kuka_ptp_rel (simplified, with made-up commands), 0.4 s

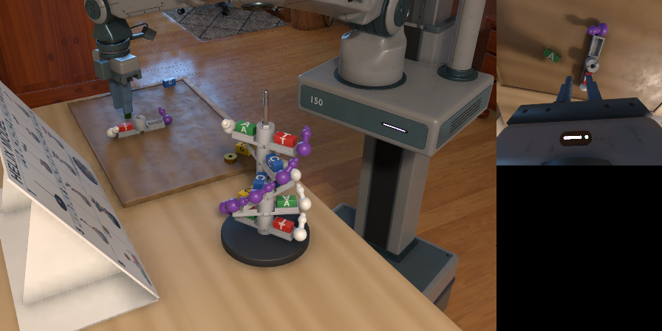R joints -1 70 -72 91 68 73 100, 494 -363 69, -1 0 -100, 5 100 0, 26. Torso joints 489. Camera 1116 574 598, -63 -57 -54, -67 75 -1

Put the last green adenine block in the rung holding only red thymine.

PTP_REL {A1 6.30, A2 -3.00, A3 4.31, A4 -0.22, A5 -3.71, A6 -3.72, A7 -43.26}
